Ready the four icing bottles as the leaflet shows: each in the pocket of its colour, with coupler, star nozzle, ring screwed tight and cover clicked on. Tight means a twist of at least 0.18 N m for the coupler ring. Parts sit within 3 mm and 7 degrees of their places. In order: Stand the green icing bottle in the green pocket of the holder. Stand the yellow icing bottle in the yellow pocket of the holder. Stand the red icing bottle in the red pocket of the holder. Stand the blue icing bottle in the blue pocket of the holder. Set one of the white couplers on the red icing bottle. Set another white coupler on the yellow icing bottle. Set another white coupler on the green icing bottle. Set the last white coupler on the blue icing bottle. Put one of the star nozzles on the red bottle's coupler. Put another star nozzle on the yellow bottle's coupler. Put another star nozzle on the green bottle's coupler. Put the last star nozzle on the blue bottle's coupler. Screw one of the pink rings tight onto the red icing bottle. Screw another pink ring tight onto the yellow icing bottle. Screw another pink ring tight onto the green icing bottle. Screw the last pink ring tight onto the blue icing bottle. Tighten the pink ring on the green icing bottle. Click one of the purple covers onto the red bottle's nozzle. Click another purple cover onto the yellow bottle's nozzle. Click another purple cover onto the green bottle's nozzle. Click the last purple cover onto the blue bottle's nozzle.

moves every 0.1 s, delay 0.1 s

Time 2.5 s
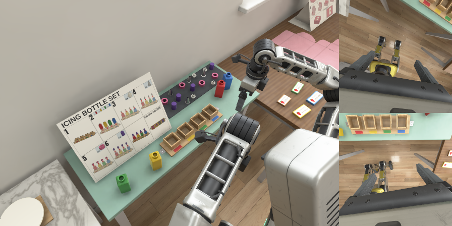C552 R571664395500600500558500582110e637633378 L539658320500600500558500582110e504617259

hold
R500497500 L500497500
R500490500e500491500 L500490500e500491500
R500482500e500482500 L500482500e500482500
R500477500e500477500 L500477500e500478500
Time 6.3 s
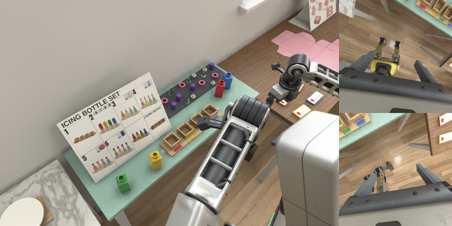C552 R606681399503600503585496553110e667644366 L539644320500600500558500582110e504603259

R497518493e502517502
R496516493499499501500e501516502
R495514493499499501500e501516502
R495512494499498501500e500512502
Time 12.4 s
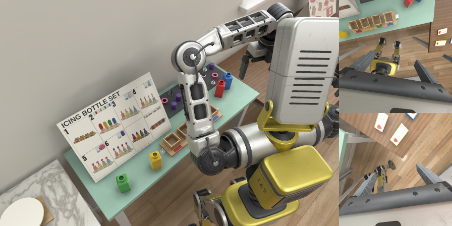C552 R670694432500600500600500499110e710657370 L576644408500600499594500534110e513603380

B509501577
R500500500 B509501573
B509501569
B508500564
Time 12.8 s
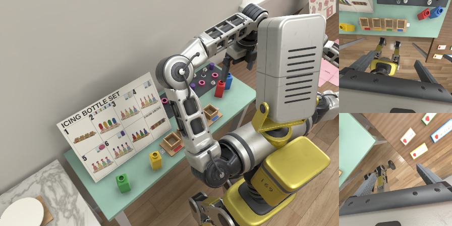C552 R644694452500600500598500522110e697657401 L558644407500600499584500554110e503603365

B507500556
B505500548
B504500539
R501500499 B503500530
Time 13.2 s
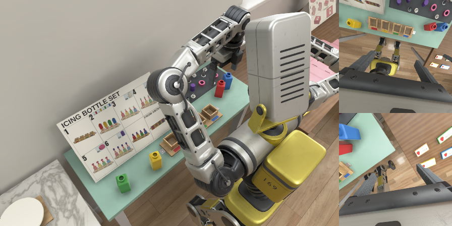C552 R624694463500600500593500538110e683657423 L546644404500600499574500567110e499603353

B503500520
R501500500 B502500510
R501500500 L501500501
hold
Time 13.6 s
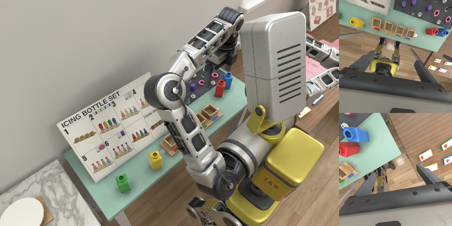C552 R617694465500600500591500542110e677657430 L543644403500600500570500571110e498603348

hold
hold
L492500494500501500500
L483502487500502500495
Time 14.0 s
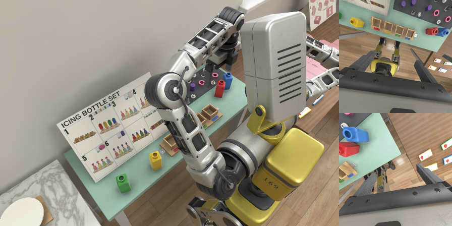C552 R618694465500600500591500542110e678657429 L543644403500600499571500571110e498603349

L472510479500503500500
L465519474500504500493
L462525472500505500500e465516468
L462527471500506500495e467518466
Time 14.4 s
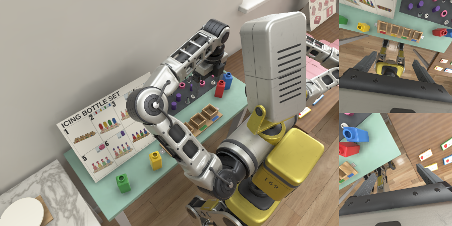C552 R617694465500600500591500542110e678657429 L530650393500600500574500567099e487607340

L462527471500506500500e469522465
L462527471499505500495
L462527471499505501500
L462527471500506501495
